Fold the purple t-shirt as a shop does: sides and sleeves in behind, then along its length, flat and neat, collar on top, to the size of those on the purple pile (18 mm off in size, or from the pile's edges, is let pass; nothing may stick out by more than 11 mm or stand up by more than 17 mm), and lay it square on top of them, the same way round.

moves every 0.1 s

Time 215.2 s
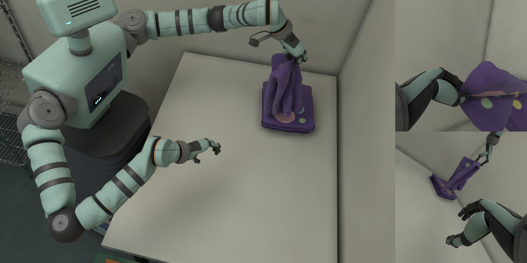C551 R508716399531594515585465541049t513509605i518570605m503570605e420699336 L576672460520590538421492561001t514465603i519451605m503452604e520669512

L504498516502511501500
L504498517503511502500
L504498517503511502500
L504498517502511502500
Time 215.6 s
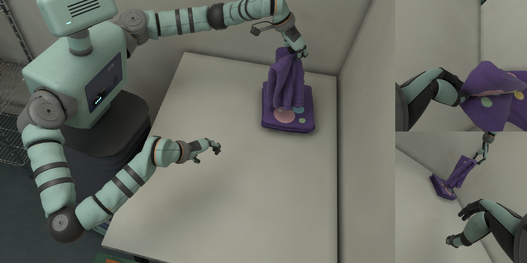C551 R508716399531594515585465541049t513509605i518570605m503570605e420699336 L579672467524589537433488573001t514465603i519451605m503452604e520670518

L504498518502511502500
L504498518503512501500
L504498518503512501500
L504498518503512502500
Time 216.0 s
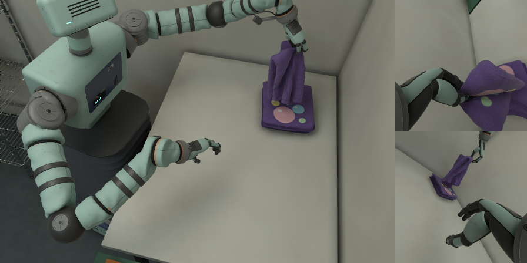C551 R508716399531594515585465541049t513509605i518570605m503570605e420699336 L581672474528589536445484582001t514465603i519451605m503452604e519671522

L505498518503512502500
L505498519503512502500
L504498519503512502500
L504498519503512502500
